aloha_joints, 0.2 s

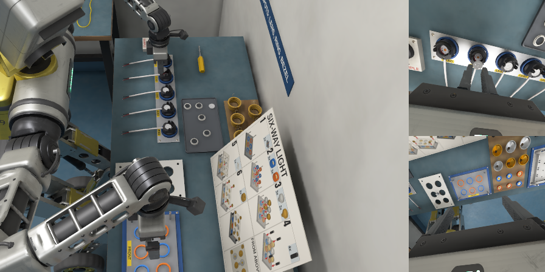R joints 14 110 9 115 -62 102 -153, 300 -389 311, 0 0 -100, 0 -100 0, 110. L joints 93 74 -108 124 82 -76 50, 344 298 66, 0 -1 -100, -1 -100 1, 20. Torso joints 340. Base. Camera 318 -680 1081, 12 55 -83, 99 -11 7
[1.623, 1.289, -1.889, 2.161, 1.432, -1.335, 0.879, 0.19, 0.250, 1.921, 0.152, 2.006, -1.077, 1.778, -2.672, 1.00, 0.340, 0.000, 0.000, 0.000]

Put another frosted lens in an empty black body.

[1.587, 1.276, -1.904, 2.138, 1.400, -1.300, 0.878, 0.16, 0.251, 1.922, 0.152, 2.006, -1.078, 1.779, -2.671, 1.00, 0.340, 0.000, 0.000, 0.000]
